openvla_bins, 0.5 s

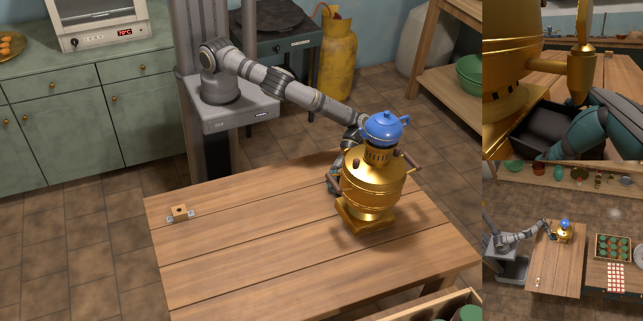R 337 82 1422, 26 97 0, -95 25 -21, 74, tips 12 -4 105, 18 83 106, 4 83 106. Base. Camera 1867, -4 -73 -68

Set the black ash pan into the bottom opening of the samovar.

128 128 128 128 128 128 255 127 103 124 129 151 125 129 141 127 128 128 128
